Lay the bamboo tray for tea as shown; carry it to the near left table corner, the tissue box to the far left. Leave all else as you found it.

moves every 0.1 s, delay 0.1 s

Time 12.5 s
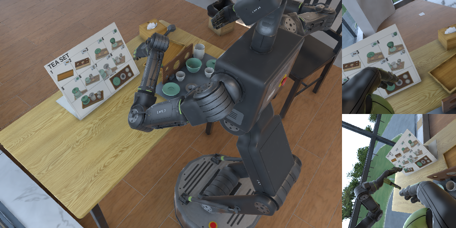C552 R562690537465489407413542527096t515488623i521606624m504606625r487607622l472604602e663684531 L482727508516597520580500440096t515512623i521394624m504394625r487393622l472396602e479718417

hold
hold
L501498498
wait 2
L500499498
hold
Li501500500m501500500r500516501l500505502
Li502500500r500544493l502529507
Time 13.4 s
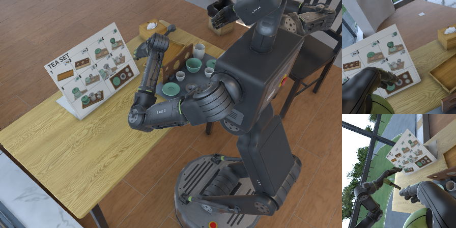C552 R562690537465489407413542527096t515488623i521606624m504606625r487607622l472604602e663684531 L482727508516597520580500440096t515512623i521394624m504394625r487393622l472396602e479718417

Lm502500500r502563465l506558492
Li502500500r503549448l507559464
Lr502521456l505534455
Lr501504480l501508465
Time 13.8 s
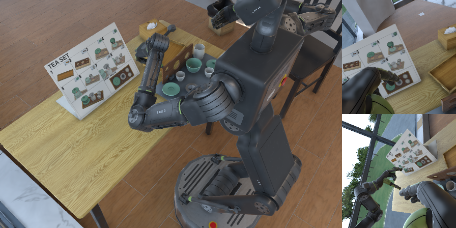C552 R562690537465489407413542527096t515488623i521606624m504606625r487607622l472604602e663684531 L482727508516597520580500440096t515512623i523395624m506394625r490460581l479460584e479718417

Ll500500488
Lr500500498l501500498
Ri499500500m500496500 Lr500499496l501500498
Ri497500500m500476497r500484501l500495502 Ll500499497
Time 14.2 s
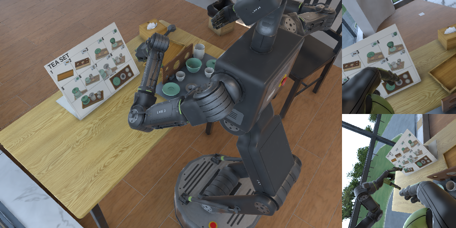C552 R562690537465489407413542527096t515488623i521606624m504606625r487607622l472604602e663684531 L482727508516597520580500440096t515512623i524395624m506394625r490460570l479462563e479718417

Ri496500500m501449480r500456492l502471507 Lr500500498l500500498
Ri495500500m502444456r502437465l506442492 Lr500500499l500500499
Rm502465456r503451448l507441464
Rm501487472r502477457l505466455
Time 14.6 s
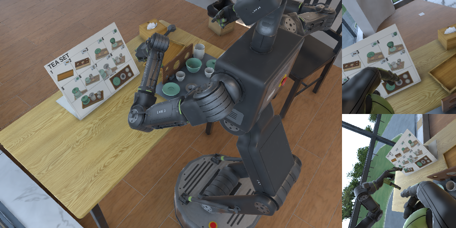C552 R562690537465489407413542527074t515488623i516605624m505549595r488550602l475559604e663684531 L482727508516597520580500440096t515512623i524395624m506394625r490460567l479461560e479718417

Rl501492465
Rm500499495l500500488
Rr500500498l501500498
Rr500500498l501500498
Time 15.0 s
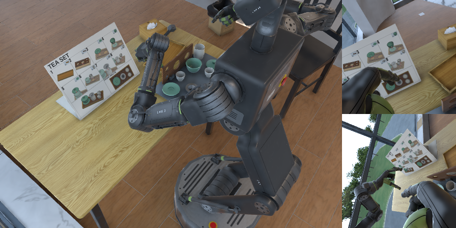C552 R562690537465489407413542527072t515488623i515605624m506544576r490539570l479539562e663684531 L482727508516597520580500440096t515512623i524395624m506394625r490460566l479461560e479718417

hold
Rr500500498
Rt500511502i500483502r500501498l500500499 L502500501t500489501i500515501m500512500
L504502505t500488501
Rt500513501i500485501 L509505513t500487501i500513500m500512500
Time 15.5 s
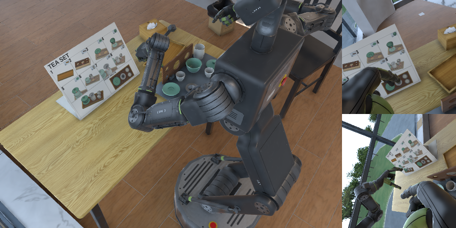C552 R562690537465489407413542527062t515493624i515596625m506544574r490540567l479539560e663684531 L483727508516597520580499440090t515507624i524403626m506400625r490460566l479461560e479718417

Rt500510500i500491500 L514508521t500488500i500510500m500512500
Rt500509500i500496500 L520512529t500487500i500512500m500512500
Rt500508500i500496500 L523514535t500488500i500512500m500512500
Rt500507500i500491500m500500499r500500499l500500499 L525516538t500489500i500511500m500512500e519497530
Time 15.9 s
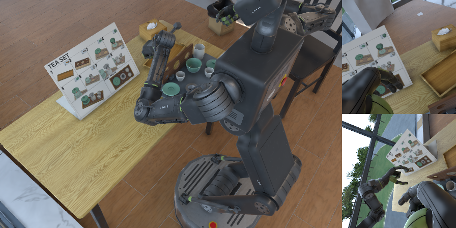C552 R562690537465489407413542527044t515506625i515585626m506544574r490540566l479539560e663684531 L489732520516597520580499440059t515491624i524418626m506415625r490460566l479461560e484718425

Rt500501500i500498500m500499500 L526516538t500490500i500505500m500511500e519494530
Rt500500499i500498500 L525516537t500497500i500504500m500505500e513487529
Rt500500499i500504500 L523516535t500498500i500502500m500503500e506479528
Rl500500501 L519516528t500501500e503479523
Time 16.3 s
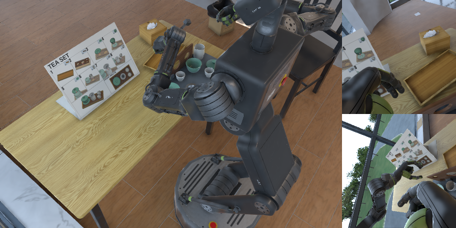C552 R562690537465489407413542527038t515509625i515581626m506543574r490540566l479539559e663684531 L500740537516597520580499440040t515482624i524426626m506426625r490460566l479461560e491715439

Rt500501500m500501500 L513516519501500500500t500493499i500504499m500505499r500500499l500500499e504485516
L507513511t500497500i500501500m500501500l501500500e503491509
L502509503501500500500t500493499i500503499m500503499r500500499l500500499e500494504
L501505499t500501500i500498500m500498500r500500501l500500501e499497501
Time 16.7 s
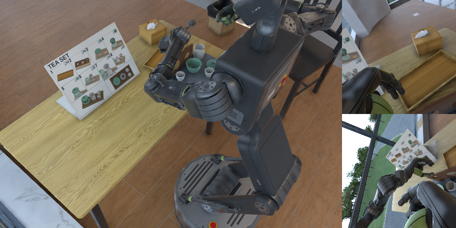C552 R562690538465489407413542527038t515510624i515583626m506544574r490540566l478539560e663684531 L505746545515597520580500439034t515478624i524429625m506429625r490460566l479461559e492708446

Rr500500501 L500501499
hold
hold
Lr500500499
hold
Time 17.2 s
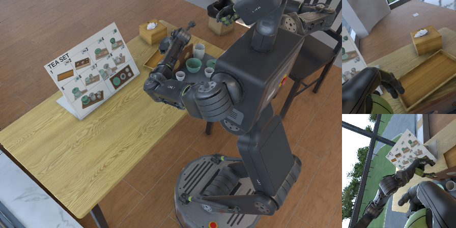C552 R562690537465489407413542527038t515510624i515583626m506544574r490540566l478539560e663684530 L505748545516597521579500439036t515479624i524428625m506427625r490460566l479461560e492707446

hold
R501498497
hold
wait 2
L501502499
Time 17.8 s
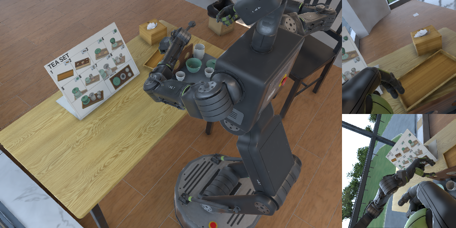C552 R562690537465489407413542527038t515510624i515583626m506544574r490540566l478539560e663684530 L505748545516597521579500439036t515479624i524428625m506427625r490460566l479461560e492708446

L503505499500501500500e499497502
L506511500e498494503
L506515501501502500500e499494504
L505516500e500495504
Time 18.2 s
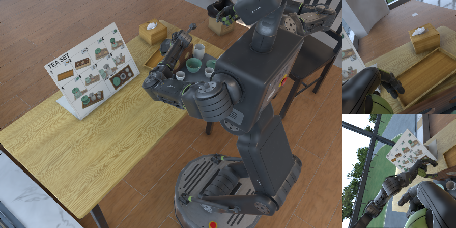C552 R562690537465489407413542527038t515510624i515583626m506544574r490540566l478539560e663684530 L507752546516597520579500438036t515479624i524428625m506427625r490460566l479461560e491706447

L503514499e500494504
L502513499e501495504
L501511499e502498503
L499507499
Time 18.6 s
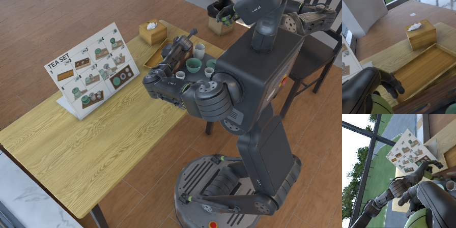C552 R562690537465489407413542527038t515510624i515583626m506544574r490540566l478539560e663684530 L508759546516596521578500437036t515479624i524428625m506427625r490460566l479461560e491704448

L500504499
hold
hold
hold
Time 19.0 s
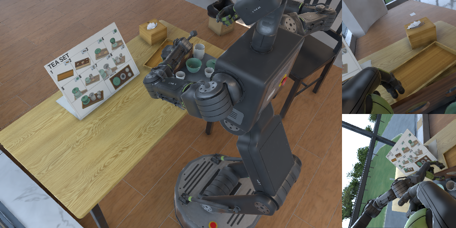C552 R562690537465489407413542527038t515510624i515583626m506544574r490540566l478539560e663684530 L508761546516596521578500437036t515479624i524428625m506427625r490460566l479461560e491705448

Lt500496500i500504500m500504500
hold
Lt500496500m500504500
Lt500497500i500504500m500504500
Lt500497500m500504500
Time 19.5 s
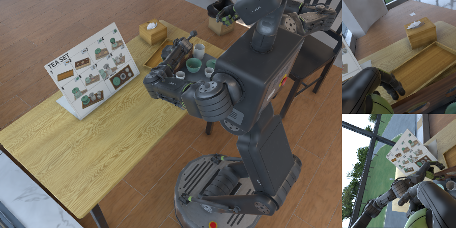C552 R562690537465489407413542527038t515510624i515583626m506544574r490540566l478539560e663684530 L508761546516596521578500437028t515475624i524431625m506432625r490460566l479461560e491705448

Lt500497500i500504500m500504500
Lt500497500i500504500m500504500
Lt500497500i500504500m500504500
Lt500497500i500504500m500504500
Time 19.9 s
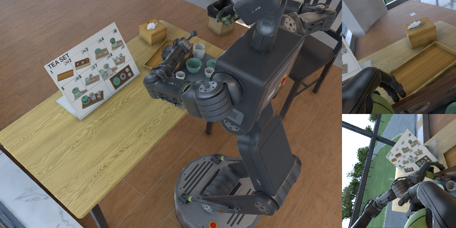C552 R562690537465489407413542527038t515510624i515583626m506544574r490540566l478539560e663684530 L508761546516596521578500437020t515472624i524436625m506437625r490460566l479461560e491705448

Lt500501500i500504500m500504500
Li500504500m500504500
Li500504500m500504500
Li500504500m500504500
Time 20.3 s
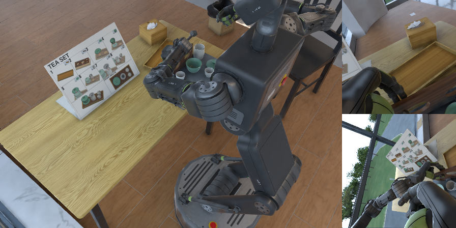C552 R562690537465489407413542527038t515510624i515583626m506544574r490540566l478539560e663684530 L508761546516596521578500437015t515472624i524441625m506441625r490460566l479461560e491705448

Lt500501500i500504500m500504500
Li500504500m500504500
Li500505500m500504500
Lt500499500i500503500m500502500
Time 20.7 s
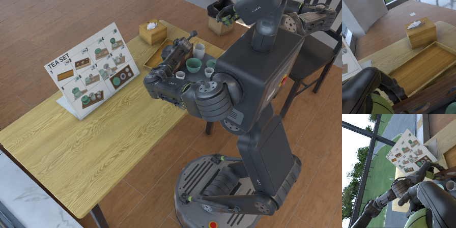C552 R562690537465489407413542527038t515510624i515583626m506544574r490540566l478539560e663684530 L508761546516596521578500437011t515473624i524446625m506446625r490460566l479461560e491705448

Lt500492499i499502499m500502499l500500499
Lt500494500i500502500m500502500
Lt500495500
Lt500496499i499503499m500502499
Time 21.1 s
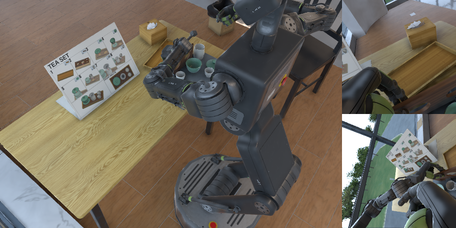C552 R562690537465489407413542527038t515510624i515583626m506544574r490540566l478539560e663684530 L508761546516596521578500437005t515469624i524448626m506448625r490460566l478461559e491705448

Lt501488496i498507497m500506496r500500497l501500498
Lt502480493i497510495m499509494
Lr500500497l501500497
Lt502480493i497510496m499510496r500500497
Ll501500498
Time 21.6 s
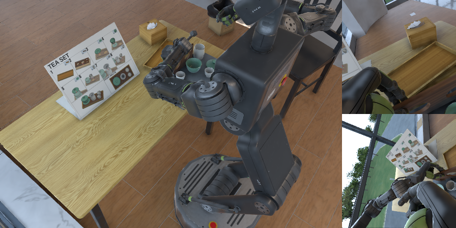C552 R562690537465489407413542527038t515510624i515583626m506544574r490540566l478539560e663684530 L508761546516596521578500437003t515467624i524450625m505449624r490460563l479461557e491705448

Lr500500497l500500498
Lr500500497l500500498
hold
Lm499509495r500499497l500499498
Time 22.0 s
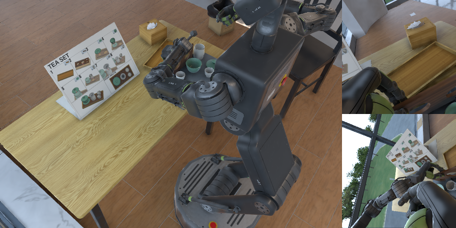C552 R562690537465489407413542527038t515510624i515583626m506544574r490540566l478539560e663684530 L508761546516596521578500437002t515468624i523450625m506450625r490460560l479461554e491705448

Re498511498
Re497522495
Re495524495 Lr499499499l500499499
Re494524495
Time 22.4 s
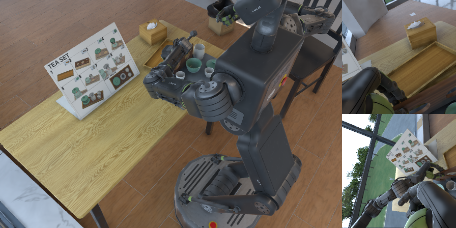C552 R563690537465489407413542528038t515510624i515583626m506544574r490540566l478539560e662688529 L508761546516596521578500437002t515468624i523450625m505450625r490459557l479460552e491705448

R499498498e492524496
Re490526496 Lr500498499l500499499
Re488527495
Re486528494
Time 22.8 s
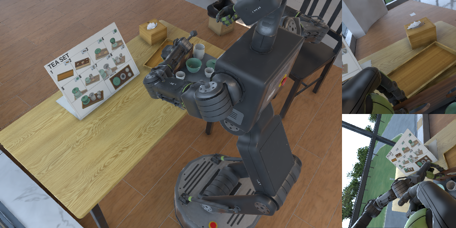C552 R562690537465489407414542528038t515510624i515583626m506544574r490540566l478539560e659699527 L508761546516596521578500437002t515468624i523450625m505450625r490458556l478459552e491705448

Re488520497
hold
R500499498e497503501
hold
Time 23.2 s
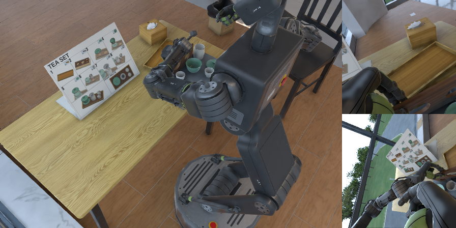C552 R562690537465489407414542528038t515510624i515583626m506544574r490540566l478539560e655707525 L508761546516596521578500437002t515468624i523450625m505450625r490457556l478458551e491705448

hold
hold
R500499499 L500497499
R499499500500499500500 L500493498
L500483498
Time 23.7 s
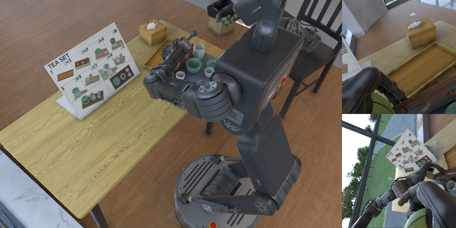C552 R562690537465489407414542528038t515510624i515583626m506544574r490540566l478539560e655708525 L508760546516597521578500437002t515468624i523450625m505450625r490457556l478458551e491705448

R500499499 L500473498
L501463497500501500500e491484502
L501459495501503499500e485477501
L499461490503506498500e479480493
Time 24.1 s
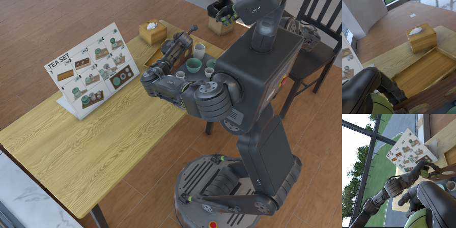C552 R562690538466489407413542527038t515510624i515583626m506544574r490540566l478539560e655707526 L508750546516597521578501437002t515468624i523449625m505450625r490457556l478458551e488701448

L499467485505508496500e476488483
L499472480507511495500
R499499498 L498476476508514495500
R496501498500499500500 L498479475508515494500
